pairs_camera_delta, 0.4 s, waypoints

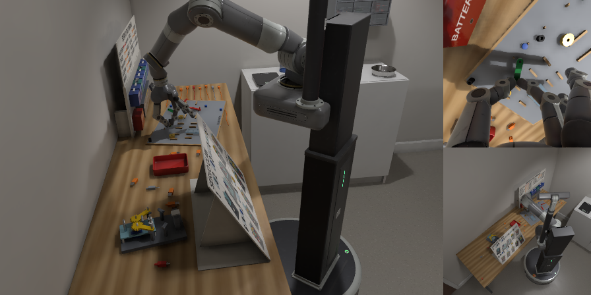R -228 -115 1604, 11 83 54, 78 -41 47, 0, tips 0 -14 176, 30 102 173, 0 10 178, -30 103 173. Base. Camera 1611, -4 -87 -50

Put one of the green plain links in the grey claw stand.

position x=+2 y=+11 z=-25 rotation rx=+0.1 ry=-1.5 rz=-0.7 grip=-1 thumb thumb_x=+0 thumb_y=+4 thumb_z=-2 index index_x=+0 index_y=+1 index_z=+0 middle middle_x=+0 middle_y=-7 middle_z=-2 ring ring_x=+0 ring_y=+0 ring_z=-1
